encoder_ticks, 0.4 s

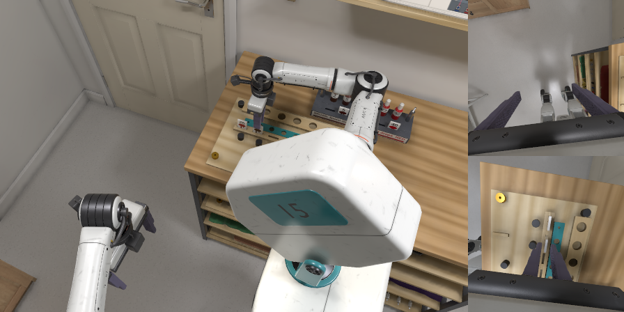R joints -36 83 32 102 -97 87 8, 346 -525 85, 0 0 -100, 2 -100 0, 22. L joints 117 25 -94 94 -65 96 -111, 432 86 307, 0 0 -100, 0 -100 0, 128. Torso joints 390. Base. Camera 128 234 1172, 19 -47 -86, -93 -38 0
1638,2991,2410,3212,949,3038,2134,22,3381,2338,979,3114,1308,3141,783,128,390,0,0,2048

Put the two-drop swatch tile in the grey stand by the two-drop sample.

1622,3013,2351,3198,953,2961,2137,22,3381,2338,979,3114,1308,3141,783,128,390,0,0,2048
